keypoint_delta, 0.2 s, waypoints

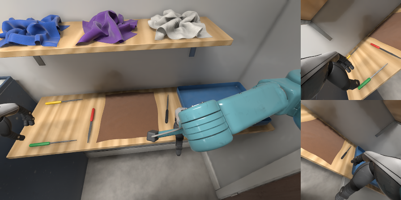R 90 395 213, 1 100 -7, 15 6 99, 96, tips 15 -12 123, 21 106 124, 4 106 125. L -401 385 224, 0 100 0, 11 0 -99, 36, tips 15 -21 124, 21 -72 125, 4 -72 125. Base. Camera 502, 0 74 67, 100 0 0

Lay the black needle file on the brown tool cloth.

R500508501500499499500499499t500500500i500500500m500500500 L500505500500499505501499496t500499499i500500500m500500500 B500499500
